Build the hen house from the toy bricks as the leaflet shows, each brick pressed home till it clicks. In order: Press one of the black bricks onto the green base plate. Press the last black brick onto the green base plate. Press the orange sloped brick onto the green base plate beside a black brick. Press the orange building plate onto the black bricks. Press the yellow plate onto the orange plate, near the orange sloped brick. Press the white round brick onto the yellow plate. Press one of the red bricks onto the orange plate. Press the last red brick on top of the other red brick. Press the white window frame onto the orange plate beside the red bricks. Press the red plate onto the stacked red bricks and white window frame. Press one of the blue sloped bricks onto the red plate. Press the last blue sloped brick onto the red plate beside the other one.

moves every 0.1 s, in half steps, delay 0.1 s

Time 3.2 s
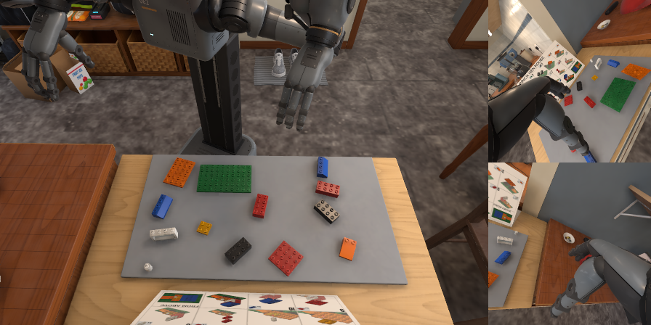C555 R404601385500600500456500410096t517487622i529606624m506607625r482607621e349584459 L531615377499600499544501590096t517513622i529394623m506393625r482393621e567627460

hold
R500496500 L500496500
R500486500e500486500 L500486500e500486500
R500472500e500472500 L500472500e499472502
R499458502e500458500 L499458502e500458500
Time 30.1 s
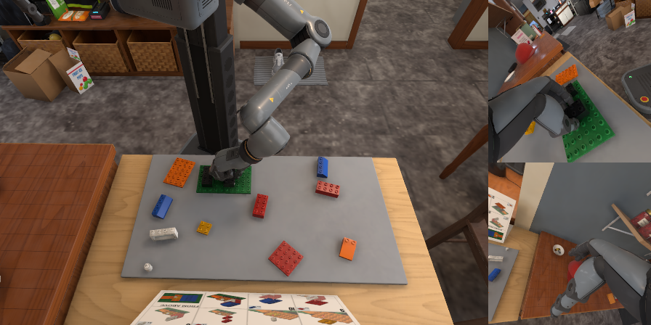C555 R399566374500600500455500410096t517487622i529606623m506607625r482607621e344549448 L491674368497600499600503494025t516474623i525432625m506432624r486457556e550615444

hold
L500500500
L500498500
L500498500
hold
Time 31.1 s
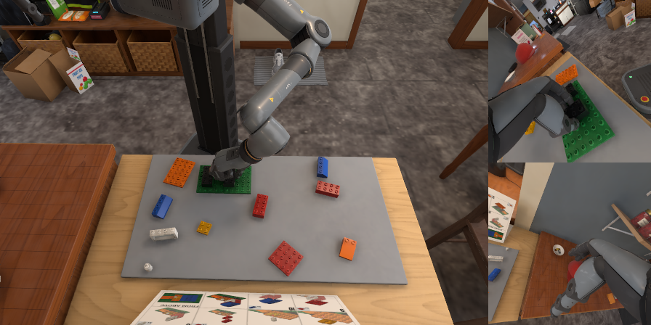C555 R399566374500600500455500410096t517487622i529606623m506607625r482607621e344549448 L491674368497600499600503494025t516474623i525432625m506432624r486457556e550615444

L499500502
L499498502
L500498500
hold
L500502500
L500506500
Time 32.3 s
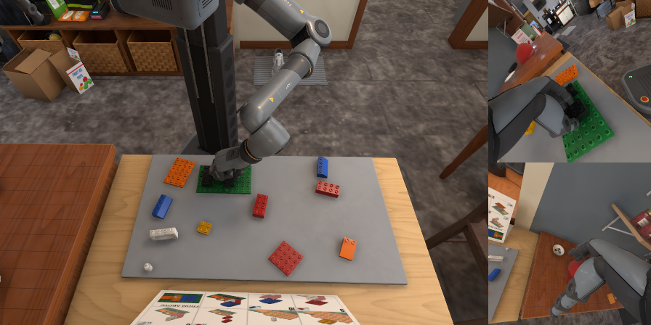C555 R399566374500600500455500410096t517487622i529606623m506607625r482607621e344549448 L491674368497600500600503494025t516474623i525432625m506432624r486457556e550615444

hold
L499502502
L499506502
hold
hold
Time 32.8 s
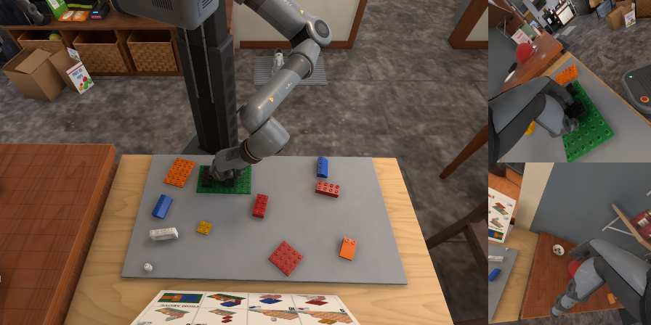C555 R399566374500600500455500410096t517487622i529606623m506607625r482607621e344549448 L491674368497600499600503494025t516474623i525432625m506432624r486457556e550615444

hold
L500498500
L500492500
L500488500
L500488500499500502500
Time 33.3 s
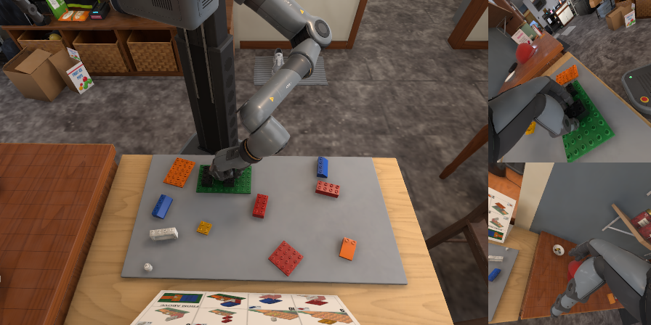C555 R399566374500600500455500410096t517487622i529606623m506607625r482607621e344549448 L491673367497600500600503494025t516474623i525432625m506432624r486457556e550615444

hold
hold
hold
hold
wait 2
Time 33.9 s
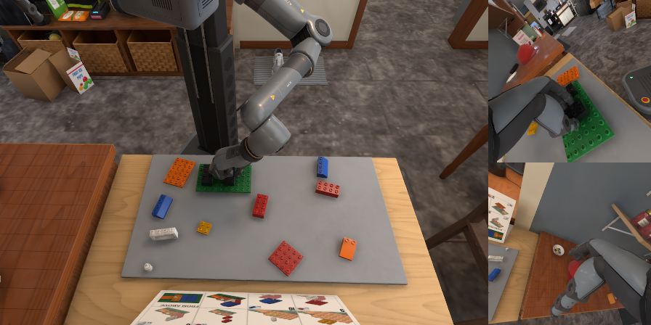C555 R399566374500600500455500410096t517487622i529606623m506607625r482607621e344549448 L491672367497600499600503494025t516474623i525432625m506432624r486457556e550615444

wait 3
L500502500
hold
L499504502
hold
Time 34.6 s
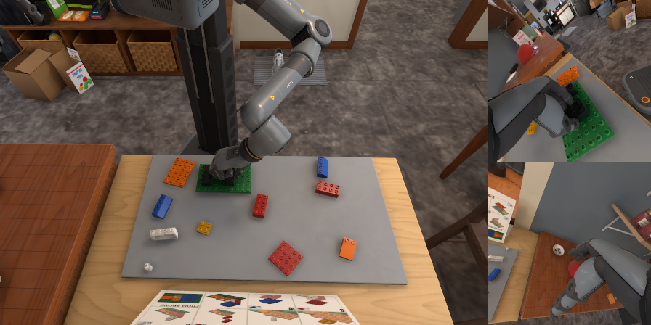C555 R399566374500600500455500410096t517487622i529606623m506607625r482607621e344549448 L491673367497600499600503494025t516474623i525432625m506432624r486457556e550615444

hold
hold
L500508500
L500518500
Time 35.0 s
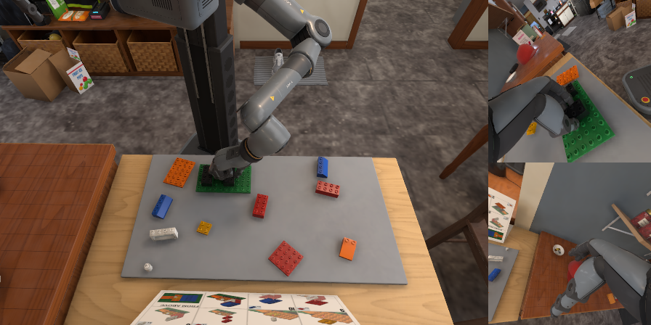C555 R399566374500600500455500410096t517487622i529606623m506607625r482607621e344549448 L491673368497600499600503494025t516474623i525432625m506432624r486457556e550615444

L500522500
L500526500
L500530500500500500500t505469489i499516495m500516493
L500530500t504466487i499517495
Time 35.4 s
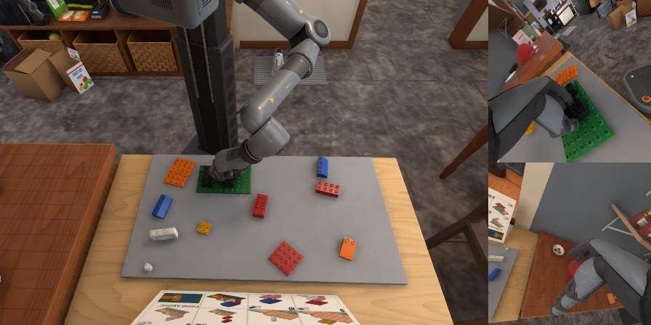C555 R399566375500600500456500410096t517487622i529606623m506607625r482607621e344549448 L491675368496600498600504495025t516474623i525433624m506433624r486457556e549616444

hold
Lm500516494
L503514499t505465486
L503504499
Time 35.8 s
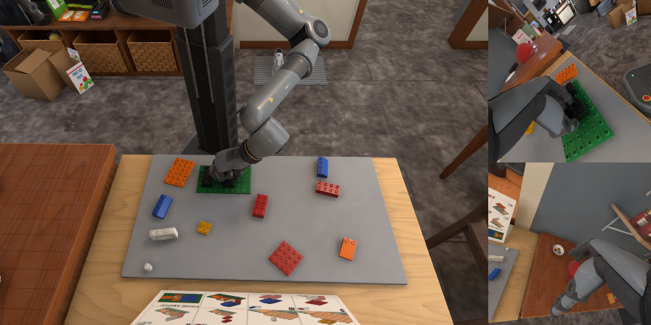C555 R399566375500600500456500410096t517487622i529606623m506607625r482607621e344549448 L491675368497600498600503495025t516474623i525433624m506433624r486457556e549616444

L501498498
L500494500
L500494500
Lt504467487m500517493
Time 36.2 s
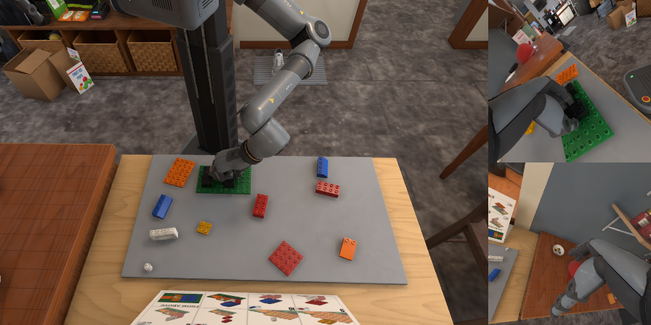C555 R399566374500600500455500410096t517487622i529606623m506607625r482607621e344549448 L491675367496600499600503494025t516474623i525432625m506432624r486457556e550615444

hold
Lt504468488m500516493
L502500501
hold
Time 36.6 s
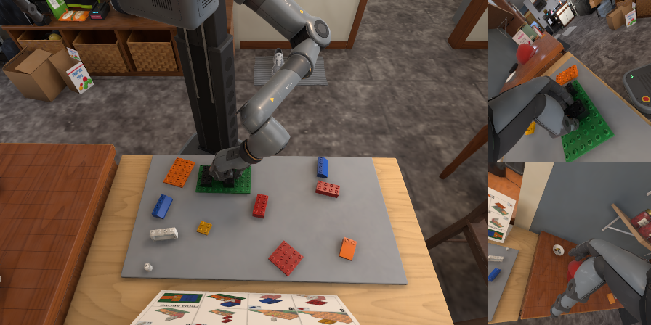C555 R399566374500600500455500410096t517487622i529606623m506607625r482607621e344549448 L491674367496600499600504494025t516474623i525432625m506432624r486457556e550615444

L499502502
L499504502t504469489i499516495
hold
L498502499
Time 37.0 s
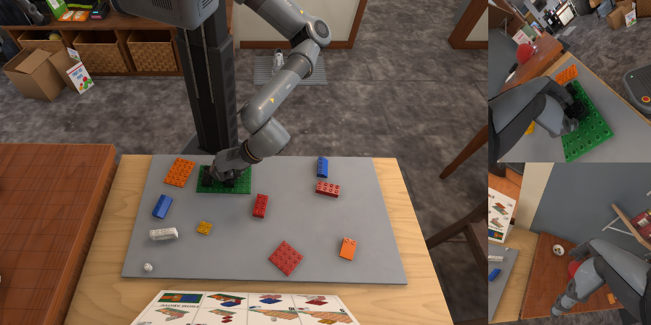C555 R399566374500600500455500410096t517487622i529606623m506607625r482607621e344549448 L491675368496600499600504494025t516474623i525432625m506432624r486457556e550615444

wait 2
L500500500
hold
Lt502483496i499508498m500508497
Lt500501500i500501500m500501500
Li500499500m500499500
Lt500501500i500498500m500498500
L500494500t500501500i500498500m500498500
